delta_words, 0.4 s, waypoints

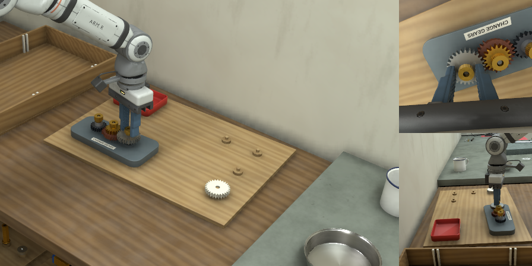R -93 869 1344, 0 100 0, -68 0 73, 27. Base. Camera 948, 5 54 84, 100 -9 0

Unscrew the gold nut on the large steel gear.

R right 0 cw 52 B500500500
